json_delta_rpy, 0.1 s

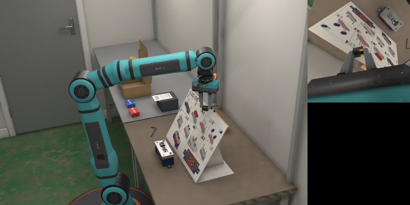R 523 -11 310, 0 0 -100, -93 37 0, 27. Base. Camera 360 -1512 1108, -4 89 -46, 100 1 -6

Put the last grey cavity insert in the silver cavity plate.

{"arm": {"position": {"x": -14.5, "y": 2.6, "z": -17.9}, "rotation": {"roll": 0.0, "pitch": 0.0, "yaw": -4.3}, "grip": 0.00}}
